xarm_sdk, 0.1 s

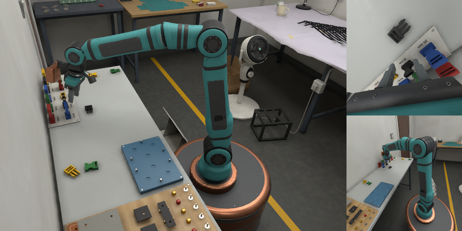R 493 -546 913, 16 -18 -97, 84 54 4, 48. Base. Camera 1007 482 1632, -61 -51 -60, -66 75 4
arm.set_servo_cartesian([493.3, -545.7, 913.0, 177.8, 13.8, 122.4])
arm.set_gripper_position(370)
base.move(0.0, 0.0, 0.0)

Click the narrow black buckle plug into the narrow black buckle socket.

arm.set_servo_cartesian([480.7, -530.5, 907.4, 178.8, -3.5, 96.2])
